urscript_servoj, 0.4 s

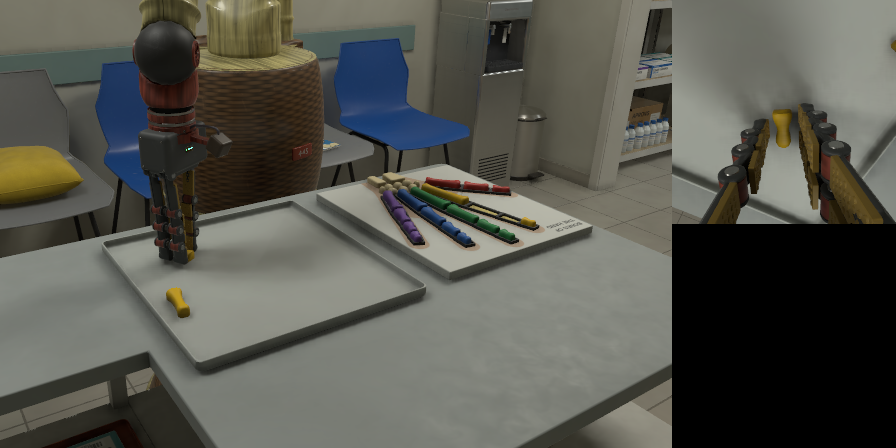R joints 54 32 34 80 0 33 113, 392 -489 849, 0 0 -100, 23 -97 0, 27. Torso joints 278. Base. Camera 1137 -1062 1289, -57 72 -40, 78 63 2
servoj([0.9354, 0.5570, 0.6008, 1.3988, 0.0027, 0.5770, 1.9704])
rq_move(203)
set_torso([0.278])
set_base([0.000, 0.000, 0.0000])

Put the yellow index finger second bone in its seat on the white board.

servoj([0.9344, 0.5531, 0.6031, 1.4026, -0.0007, 0.5699, 1.9818])
rq_move(255)
